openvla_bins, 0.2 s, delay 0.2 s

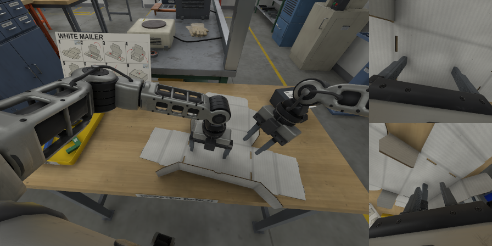R 221 68 491, -38 67 64, 50 73 -47, 45. L 87 103 555, 0 66 75, 96 20 -17, 109. Base. Head 16 49. Camera 1300, 0 -66 -75

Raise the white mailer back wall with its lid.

135 127 133 134 105 77 90 128 128 128 128 128 128 254 128 128 128 128 128
